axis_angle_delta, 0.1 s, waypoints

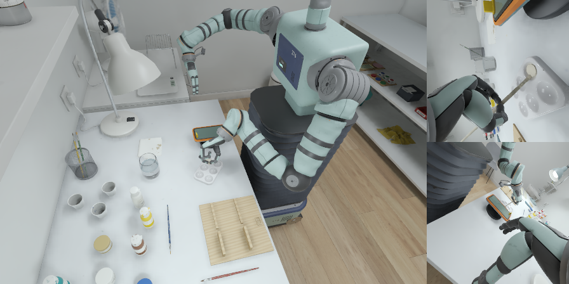R 416 -247 126, 0 0 -100, -1 100 0, 81, tips 13 -16 101, 18 94 102, 3 95 103. L 429 181 61, 18 68 -71, -97 26 0, 0, tips 14 -30 90, 16 -45 91, 5 -38 54. Base. Camera 546 694 756, -17 -66 -73, -98 21 4

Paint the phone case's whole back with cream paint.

right position: 0.0 -0.1 0.0; rotation: 0.73 -0.68 0.08 0.3; thumb: 0.0 0.0 0.0; index: 0.0 0.1 0.0; middle: 0.0 0.0 0.0
left position: 0.3 -0.5 0.2; gripper: 0.1; thumb: 0.0 -0.3 -0.1; index: 0.1 0.5 -0.3; middle: 0.0 0.0 0.0
base: 0.0 0.0 0.0
